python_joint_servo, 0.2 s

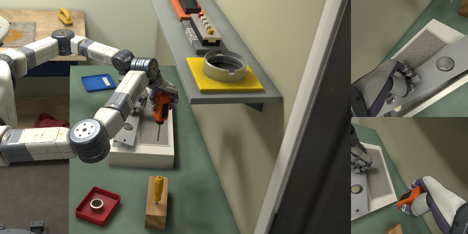R joints 105 22 -83 77 -94 72 -155, 642 -15 309, 0 0 -100, 84 54 0, 35, tips 19 22 124, 21 74 126, 3 72 125, -12 70 122, -28 68 109. L joints 87 51 -84 97 78 -76 33, 580 237 128, -26 5 -96, -94 23 26, 10, tips 15 -34 124, 23 -59 125, 6 -59 125, -10 -43 56, -22 -41 51. Torso joints 647. Base. Camera 355 -1291 1179, 22 79 -57, 98 -19 10
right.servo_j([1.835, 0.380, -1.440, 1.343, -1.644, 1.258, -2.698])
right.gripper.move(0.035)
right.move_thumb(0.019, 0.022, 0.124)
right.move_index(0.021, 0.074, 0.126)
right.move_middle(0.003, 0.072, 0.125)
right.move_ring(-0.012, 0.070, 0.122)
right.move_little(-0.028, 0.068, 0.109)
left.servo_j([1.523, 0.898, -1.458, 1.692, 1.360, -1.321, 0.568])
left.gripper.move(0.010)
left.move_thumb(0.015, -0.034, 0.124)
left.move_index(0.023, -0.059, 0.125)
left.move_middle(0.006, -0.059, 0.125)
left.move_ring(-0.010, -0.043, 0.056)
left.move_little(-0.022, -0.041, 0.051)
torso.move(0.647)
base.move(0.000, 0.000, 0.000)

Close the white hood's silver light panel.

right.servo_j([1.836, 0.381, -1.440, 1.344, -1.644, 1.259, -2.697])
right.gripper.move(0.020)
right.move_thumb(0.019, 0.056, 0.112)
right.move_index(0.021, 0.054, 0.121)
right.move_middle(0.003, 0.062, 0.121)
right.move_ring(-0.011, 0.065, 0.120)
right.move_little(-0.028, 0.069, 0.109)
left.servo_j([1.532, 0.941, -1.462, 1.727, 1.381, -1.397, 0.622])
left.gripper.move(0.000)
left.move_thumb(0.016, -0.045, 0.120)
left.move_index(0.022, -0.053, 0.123)
left.move_middle(0.006, -0.054, 0.122)
left.move_little(-0.021, -0.040, 0.051)
